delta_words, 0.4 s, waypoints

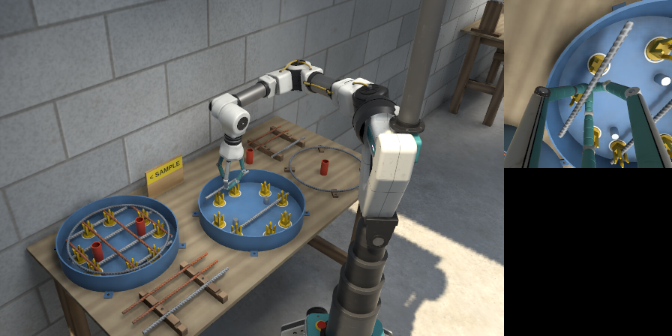R -51 1015 1326, -8 100 6, 74 10 -67, 0, tips 0 -4 200, 5 3 199, -4 4 200. Base. Camera 1073, 2 57 82, 100 -4 0

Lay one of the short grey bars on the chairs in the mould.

R left 1 down 25 away 1 tipaway 0 open 17t500516494i483490492m518488491 B500500500
